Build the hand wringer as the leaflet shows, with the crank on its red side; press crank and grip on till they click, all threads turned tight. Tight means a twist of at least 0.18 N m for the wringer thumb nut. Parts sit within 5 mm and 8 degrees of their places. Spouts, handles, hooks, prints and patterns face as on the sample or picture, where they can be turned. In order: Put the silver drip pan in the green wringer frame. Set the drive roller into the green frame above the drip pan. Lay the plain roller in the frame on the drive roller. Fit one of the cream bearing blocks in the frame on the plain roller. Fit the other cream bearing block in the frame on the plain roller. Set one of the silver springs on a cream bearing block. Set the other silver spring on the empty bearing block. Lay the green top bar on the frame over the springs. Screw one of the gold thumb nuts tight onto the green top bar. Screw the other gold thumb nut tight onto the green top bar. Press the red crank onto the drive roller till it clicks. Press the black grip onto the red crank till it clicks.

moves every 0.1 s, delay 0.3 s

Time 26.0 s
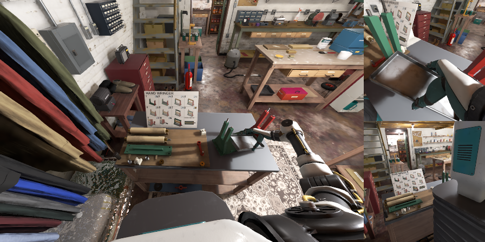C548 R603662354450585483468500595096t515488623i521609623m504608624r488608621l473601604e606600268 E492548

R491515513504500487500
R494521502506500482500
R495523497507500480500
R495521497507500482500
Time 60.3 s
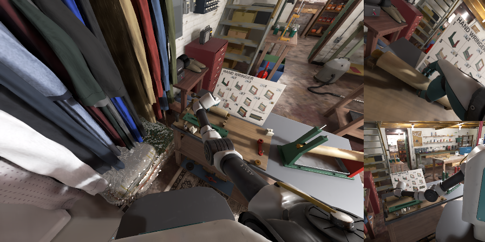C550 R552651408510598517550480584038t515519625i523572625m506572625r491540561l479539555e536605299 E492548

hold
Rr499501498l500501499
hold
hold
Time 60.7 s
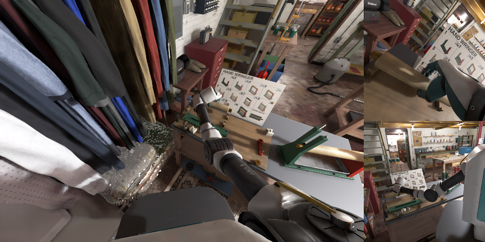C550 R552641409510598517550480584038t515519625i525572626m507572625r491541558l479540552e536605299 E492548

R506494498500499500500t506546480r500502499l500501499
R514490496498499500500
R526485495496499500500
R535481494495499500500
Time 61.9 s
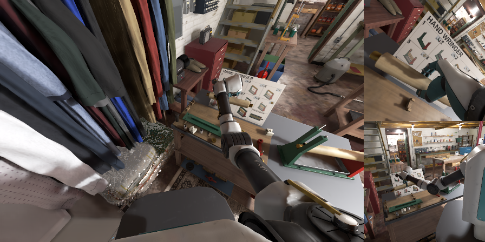C550 R580628405510599503548493587037t515520625i525572626m508572625r490543556l478542551e552601303 E492548

hold
hold
B500500499
B500500491
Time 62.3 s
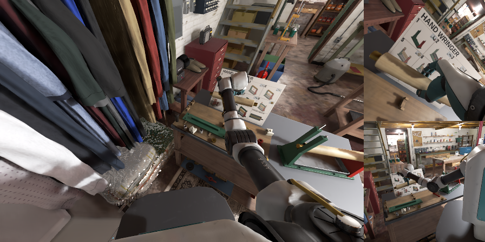C550 R583626404509600501548495588037t515520625i525572626m508572625r490543556l478542551e555598304 E492548

B500501475
B500501458
B500501446
B500501438
B500502435
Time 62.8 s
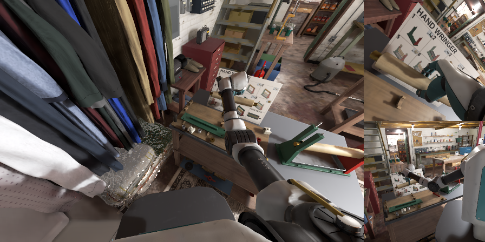C550 R583627404509600501548495588037t516520625i525572626m508572625r490543556l478542551e556598303 E492548

B500502439
Rt506546480 B500501448
B500501461
B500500477
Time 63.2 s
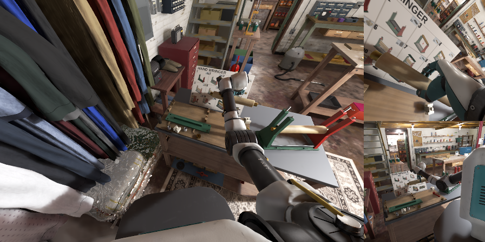C550 R583627404509600501548495588037t516520625i525572626m508572625r490543556l478542551e555598304 E492548

hold
hold
hold
hold
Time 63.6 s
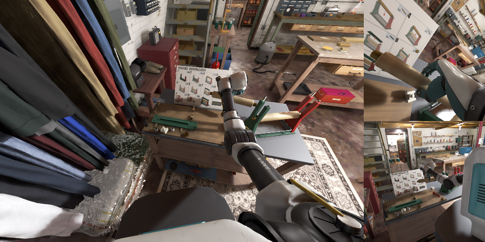C550 R582626405509600501548495588037t516520625i525572626m508572625r490543556l478542551e552598306 E492548

hold
E499500
E483497
E456492
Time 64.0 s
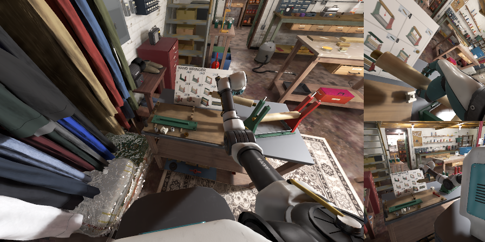C550 R581627404509600501548495588038t517520625i525572626m508572625r490543556l478542551e552598305 E492548

E426487
E409484
E414485
E440489
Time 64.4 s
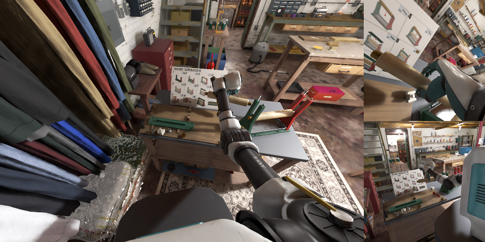C550 R570627409509600501542495591037t517520625i525572626m508572625r490543556l478542551e547599308 E488548

hold
hold
hold
hold
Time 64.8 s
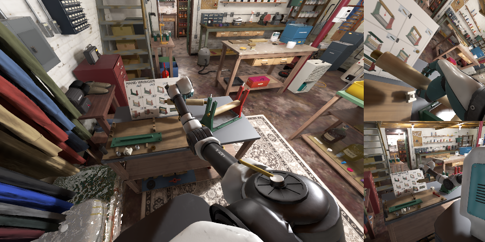C546 R503628420508600505508495600037t517520625i525572626m508572625r490543556l478542551e517600318 E468544

hold
hold
R506493503499498500500
R514486507497496499500
R527475511495493497500m498479492
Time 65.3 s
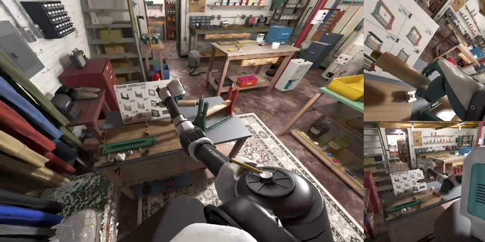C545 R494628420508600505504495600037t517520625i525572626m508572625r490543556l478542551e513600318 E465543

R536469510493490496500
R543462507493487494500
R544460502494485493500
R544458497495484495500
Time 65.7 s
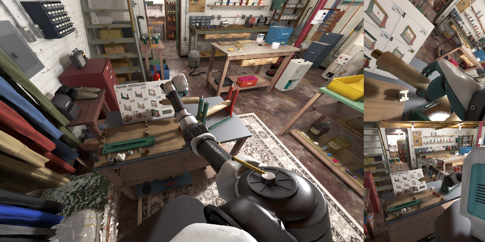C545 R502623423510599501497500600038t517520625i525572626m507572625r490543556l478542551e515596322 E465543

R544457494496485498500
R544456491497487503500
R544456488498488508500
R544457485497490513500
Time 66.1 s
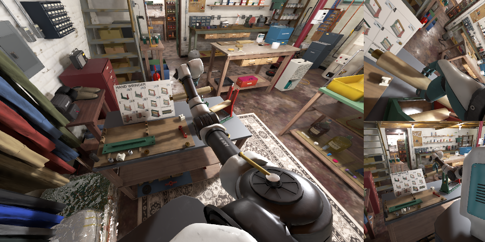C545 R520607424518598495477509597037t517520625i525573626m507573625r490543556l478542551e525588329 E465543

R546460481496491515500
R548469478496490512500
R550482478496489507500
R548501487498489501500
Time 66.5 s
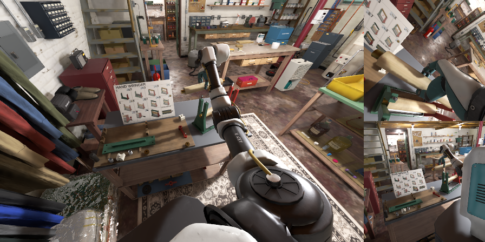C545 R537591420507600494461509592037t517520625i525573626m507573625r490543556l478542551e543581332 E465543

R542515497500491497500
R529520505502495496500
R517516508503499498500
R506508506t503545480
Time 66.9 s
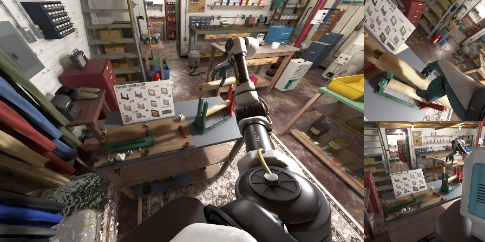C545 R557586414501600491447509584038t517520625i525572626m507573625r490543556l478542551e563575329 E465543

hold
hold
hold
hold
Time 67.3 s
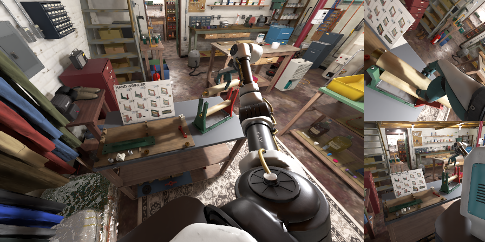C545 R564592417503600493445508583037t516520624i525572626m507573625r490543556l478542551e566574328 E465543

hold
hold
R497507498501500499500
R497515497
R498519497501500499500
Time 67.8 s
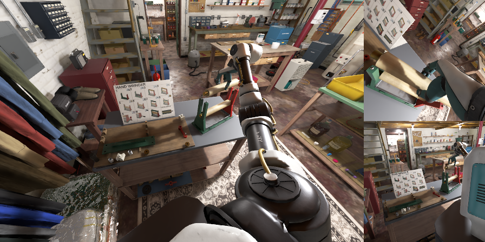C545 R564592417504600493445508583037t515520624i525572626m507573626r490543556l478542551e566574328 E465543

R499517498
R498516499
R498516498
R498518498
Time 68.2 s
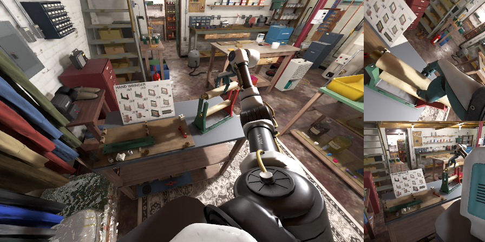C545 R563598417505600494445507583037t515520624i525572626m507573626r490543556l478542551e568577326 E465543

R499521498
R498526498
R498531498
R498532498
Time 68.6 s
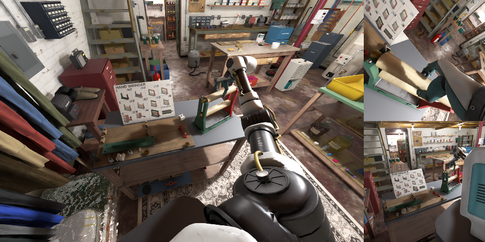C545 R563605417505600495445507583037t515520624i525572626m507573626r490543556l478542551e570580324 E465543

R499530498
R499522498
R498513498
R498506498
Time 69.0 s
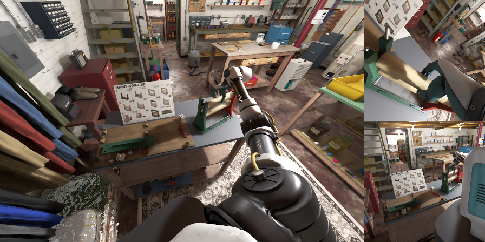C545 R563616417505600494445507583037t515520624i525573626m507573626r490543556l478542551e571584322 E465543

hold
hold
hold
hold
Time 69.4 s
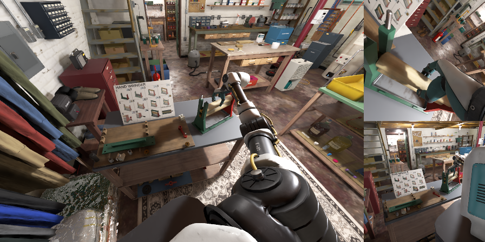C545 R563623417505600495445507583037t515520624i525572626m507573626r490543556l478542551e571586321 E465543

R499502499t503525494i498487497m499488497
Rt501500500i500499500m500499500
Rt500498500i500502500m500502500
Rt500497500i500504500m500504500
Rt500491499i500510499m500510499r500499502l500499501
R498501498t500490499i499511499m500511499r500497503l501497503
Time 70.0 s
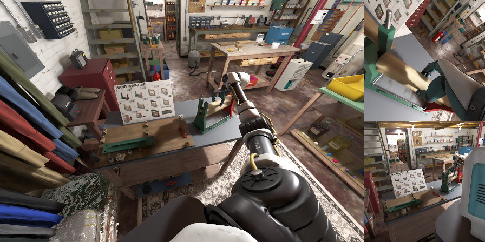C545 R563623417505600495445507583040t515518625i525573626m507574626r490543556l478542551e571586322 E465543

Rt500494500i499505500m500505500r500498506l500499504
Rt500499500r500499504l500499503
R498495499t500502500m500498500l501499506
R498486500i500499500r500500502
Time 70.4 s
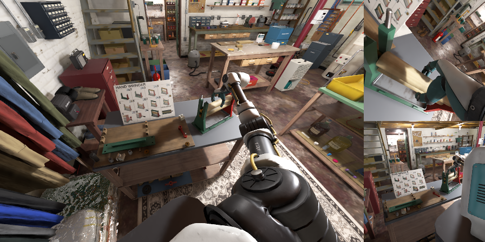C545 R563624417505600495445507583060t515509624i524584625m507585625r490541558l478540553e571586321 E465543

R495476501
R490471503500499502500r500500502
R478470506501496505500r500500502
R463474508501493509500r500500502
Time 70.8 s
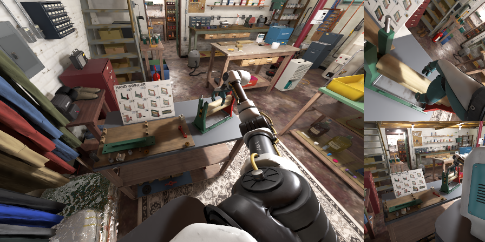C545 R563620417505600495445507583058t515510624i524583626m507583625r490540562l479539559e571585322 E465543

R450481507501490510500r500500502
R442488504501488509500
R439495499500487507500t500500501
R438501493499486505500
